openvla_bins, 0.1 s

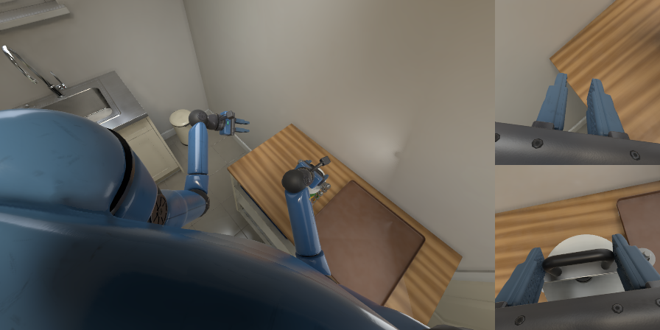R 283 22 728, 61 -13 78, 64 67 -39, 77. L -8 -176 816, 82 0 58, -3 100 3, 26. Base. Camera 1755, 0 -50 -86

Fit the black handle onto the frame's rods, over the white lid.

128 128 128 128 128 128 249 128 128 128 128 128 128 70 128 128 128
